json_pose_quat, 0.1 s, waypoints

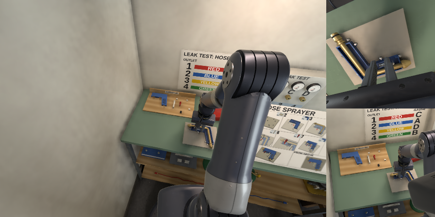R 465 -42 868, 0 0 -100, 25 97 0, 19. Base. Camera 20 155 1527, 67 1 -74, 2 -100 0
{"arm": {"position": [0.465, -0.042, 0.868], "rotation": [0.000, 0.126, 0.992, 0.001], "gripper": 0.019}, "base": [0.000, 0.000, 0.000]}

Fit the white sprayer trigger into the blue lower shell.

{"arm": {"position": [0.470, -0.040, 0.896], "rotation": [-0.001, 0.129, 0.992, -0.002]}}
